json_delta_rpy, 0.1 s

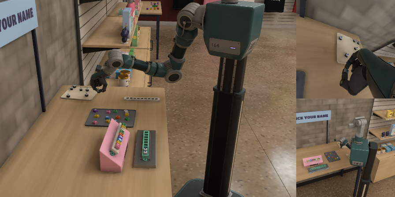R 251 -568 55, 0 -1 -100, 0 -100 1, 3, tips 18 33 107, 18 58 108, 7 45 65, -10 42 58, -22 41 52. Base. Camera 1329 456 678, -76 -51 -41, -56 83 2

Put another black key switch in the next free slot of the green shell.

{"arm": {"position": {"x": 2.0, "y": 27.5, "z": 3.4}, "rotation": {"roll": 0.0, "pitch": 0.1, "yaw": 1.5}, "grip": 0.00}}
